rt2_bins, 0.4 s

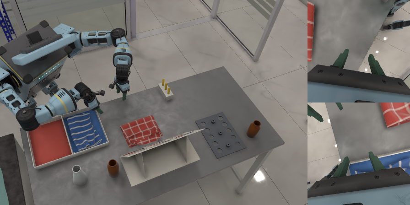R 520 45 936, 18 32 -93, 85 -53 -2, 60. L 553 206 928, -3 -9 -100, -95 33 -1, 60. Base. Camera 1372 -656 2361, -34 52 -79, 81 59 4

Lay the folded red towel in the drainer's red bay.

0 122 154 123 122 128 172 116 129 129 128 128 128 128 116 128 128 128
